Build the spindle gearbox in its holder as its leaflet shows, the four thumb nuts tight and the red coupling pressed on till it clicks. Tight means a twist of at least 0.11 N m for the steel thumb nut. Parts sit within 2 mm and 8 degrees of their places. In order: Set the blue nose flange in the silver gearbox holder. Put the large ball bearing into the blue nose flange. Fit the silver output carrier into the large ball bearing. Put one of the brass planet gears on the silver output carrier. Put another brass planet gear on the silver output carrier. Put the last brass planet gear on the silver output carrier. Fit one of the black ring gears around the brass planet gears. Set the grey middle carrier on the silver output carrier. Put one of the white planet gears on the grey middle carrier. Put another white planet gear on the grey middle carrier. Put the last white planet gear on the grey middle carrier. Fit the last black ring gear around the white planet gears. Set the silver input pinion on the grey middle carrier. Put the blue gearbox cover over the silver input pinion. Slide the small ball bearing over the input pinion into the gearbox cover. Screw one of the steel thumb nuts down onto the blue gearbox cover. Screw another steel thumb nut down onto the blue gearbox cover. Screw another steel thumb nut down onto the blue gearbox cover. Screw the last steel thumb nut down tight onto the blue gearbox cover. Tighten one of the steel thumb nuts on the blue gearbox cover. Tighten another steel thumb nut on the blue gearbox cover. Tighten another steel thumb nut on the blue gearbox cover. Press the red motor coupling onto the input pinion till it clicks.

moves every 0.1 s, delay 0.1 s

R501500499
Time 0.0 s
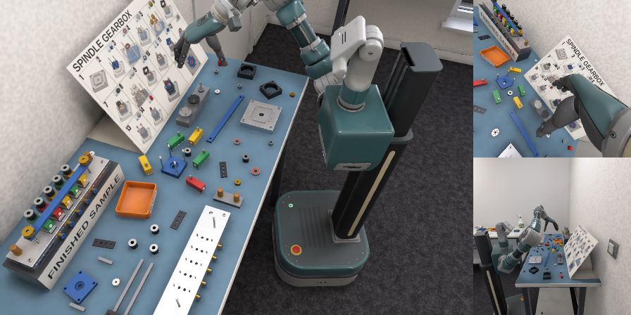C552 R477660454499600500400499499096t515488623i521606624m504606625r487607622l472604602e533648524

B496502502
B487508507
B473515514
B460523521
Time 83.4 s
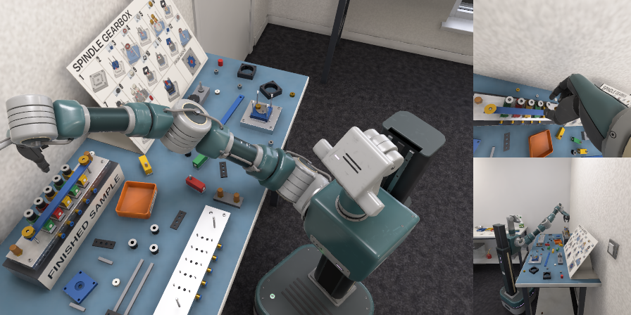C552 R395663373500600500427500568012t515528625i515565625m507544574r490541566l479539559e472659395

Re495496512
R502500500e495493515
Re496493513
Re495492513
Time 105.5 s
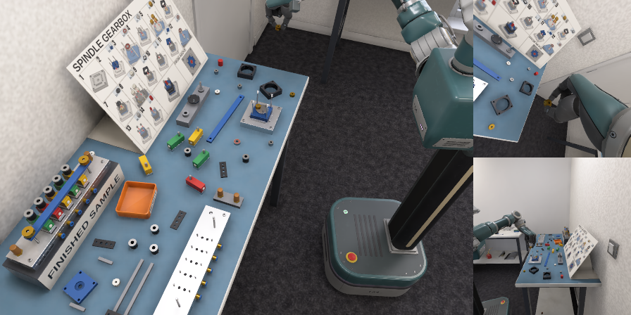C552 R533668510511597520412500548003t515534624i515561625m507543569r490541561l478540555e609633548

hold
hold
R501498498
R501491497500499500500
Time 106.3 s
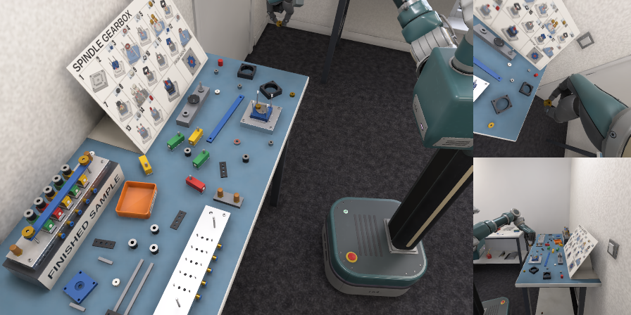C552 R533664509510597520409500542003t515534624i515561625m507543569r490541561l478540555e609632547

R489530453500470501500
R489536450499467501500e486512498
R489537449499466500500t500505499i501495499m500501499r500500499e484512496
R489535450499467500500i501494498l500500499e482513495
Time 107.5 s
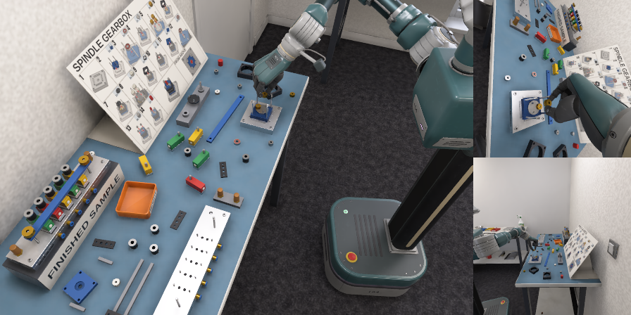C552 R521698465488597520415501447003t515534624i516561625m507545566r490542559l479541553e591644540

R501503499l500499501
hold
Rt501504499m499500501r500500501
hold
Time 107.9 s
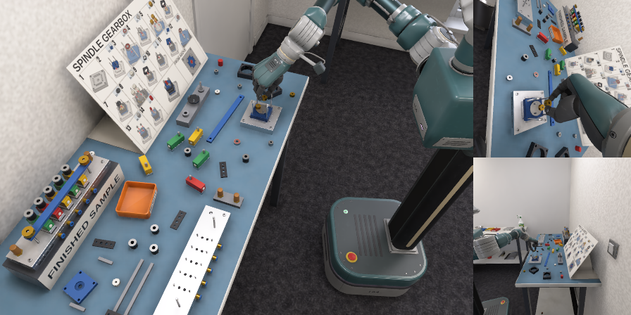C552 R521700465488597519416500446003t515534624i515561625m507544567r490542559l478540554e590645540

hold
hold
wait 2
R500500499
hold
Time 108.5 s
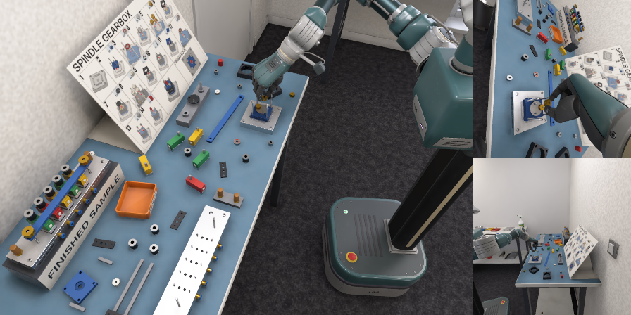C552 R521700465488597519416500446003t516534624i515561625m506544567r490542560l478540554e590645540

hold
hold
R501507498
R500514498
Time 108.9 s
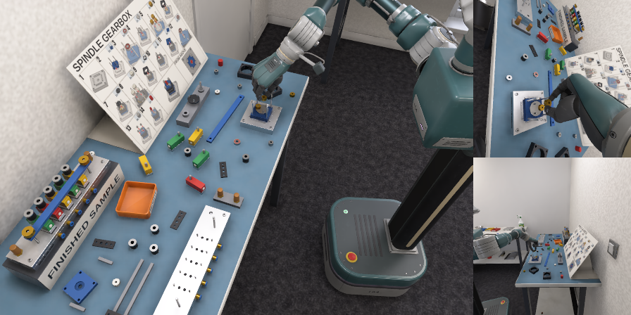C552 R521700465488597519416500446003t516534624i515561625m506544567r490542560l478540554e590645540

R500520498
R500519498500500501500
R501516498
R501511499
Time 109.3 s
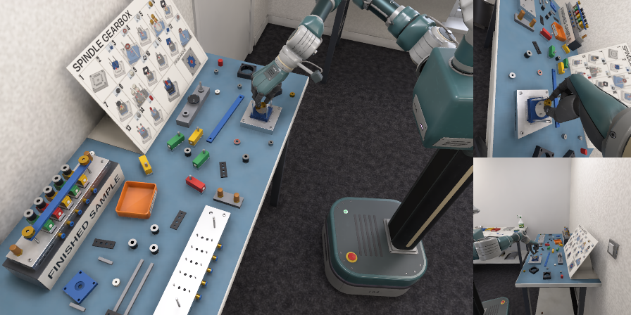C552 R520708465488597519416500446003t516534624i515561625m506544567r490542560l478540554e589648540

hold
R501502499
R501500499
hold
hold
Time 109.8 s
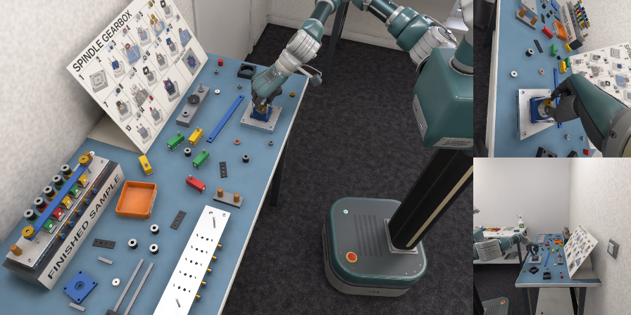C552 R520710465487597519416500446003t516534624i515561625m506544567r490542560l478540554e588650540

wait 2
R502501499t499504499i501495499l500500501
R503503498e501499501
R503504498e500499500
R501504498
R501505499
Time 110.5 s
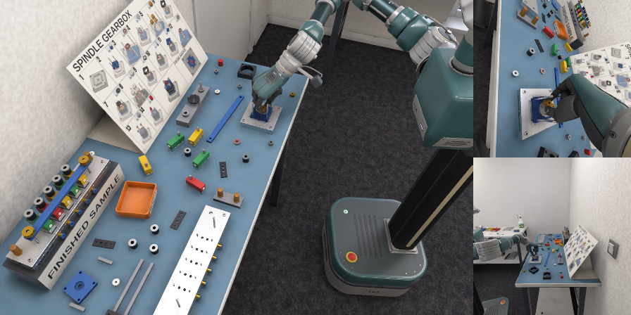C552 R521711465487597519416500446004t515534624i516561626m506544567r490542560l478540555e588649540

R501505499t501504499i500496499m500500501l501500500
Rt501503499i500497499r500499501
Rm500500502r500499502l501500501
R501500499t500502499i500497499m500500502
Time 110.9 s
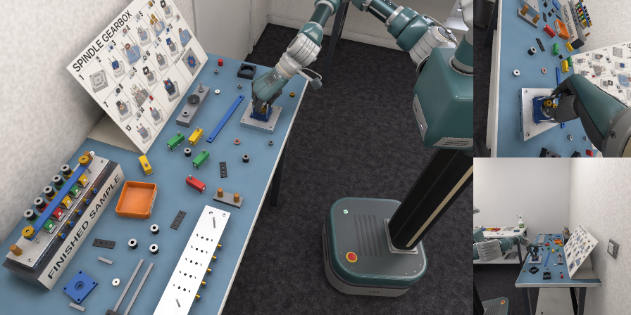C552 R521713465487597519416500446004t515534624i516561626m506544568r490541560l479540555e588650540

Rt500504499i501495499l500500501
hold
Rm500500499r500500499
Rl500500499
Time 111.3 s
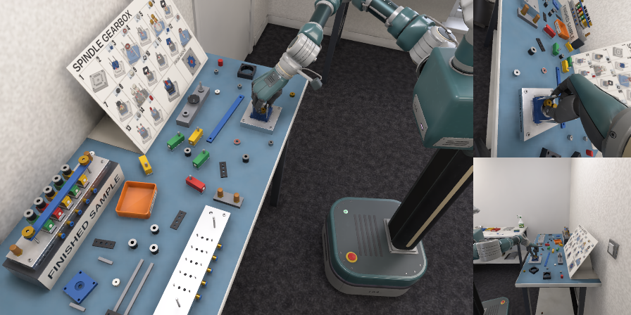C552 R521713465487597519416500446004t515534624i516561626m506544570r490541562l479540556e588650540

hold
hold
Rt500502499i500498499
Rt500501500i500501500l500500501
Rt500499500
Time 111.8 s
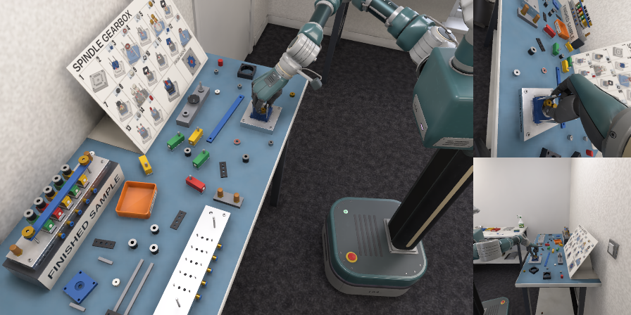C552 R521713465487597519416500446004t515534624i516561626m506544569r490541561l478540555e588650540

Rt500498500i500501500
Rt500497500i500502500
Rt500497500i499503500
Ri499503500m500500501r500500501
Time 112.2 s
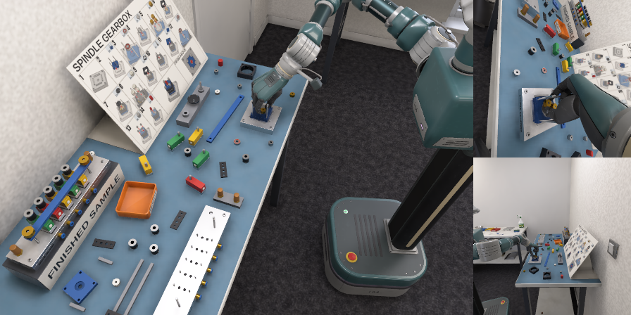C552 R521713465487597519416500446007t515531624i516563626m506544569r490541561l478540556e588650540

Rt500498500m500500502r500500502l500500501
Rm500500502l501499502
Rm500500502r500500502l501499503
Rm500500502r500500502l500500502
Rm500500502r500500503l500500501
Rm500500502
Rr499500502
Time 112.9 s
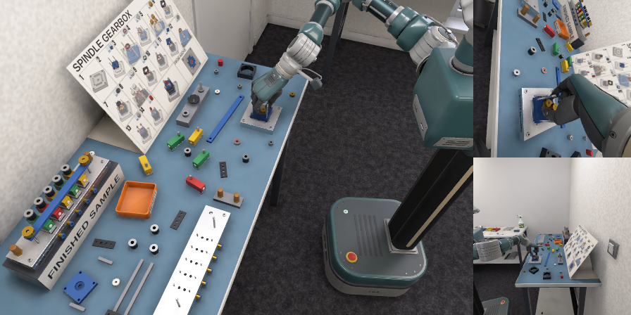C552 R521713465487597519416499446011t515529624i515566626m506543573r491540565l479539559e588650540

hold
R501498499t500498500i500501499
R501490499r500500501
R501480499t500498500i500501500
R501471499
R501469499499501500500m500500501r500500499
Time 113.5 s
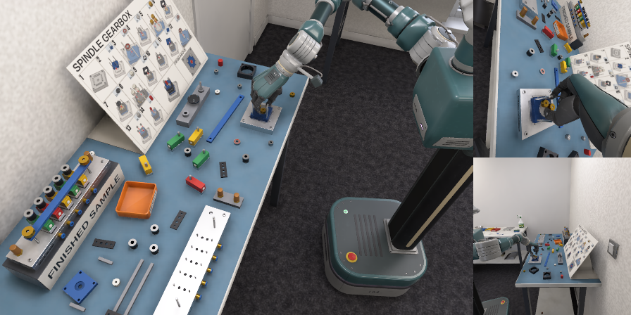C552 R521709465487597519416500446013t515527624i515567625m506543574r490540567l479539559e589649540

R504473503497508498500
R507479508495517497500
R511488512493526496500e509492504
R514495514491532496500
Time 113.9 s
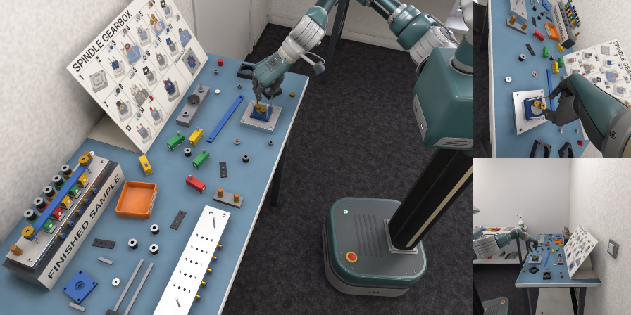C552 R522699466491598516411499455014t515527624i515567626m506543574r490540566l479539559e591645541

R516501516489536497500
R516503517488537499500
R517504518488537500500
R518505517488537501500
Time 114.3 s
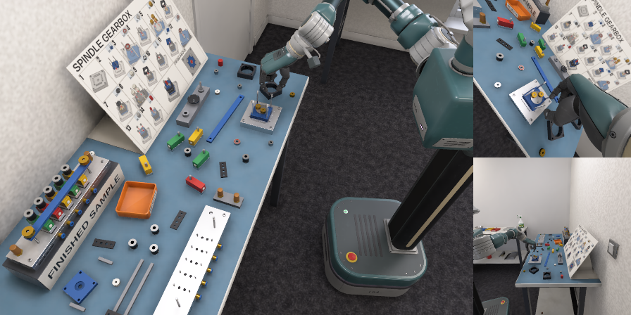C552 R528698472499600503400499501014t515527624i515567626m506543574r490540566l479539559e595644544

R518505517489537503500e508502506
R518505517490537505500
R518505517490538506500
R519506516491538507500
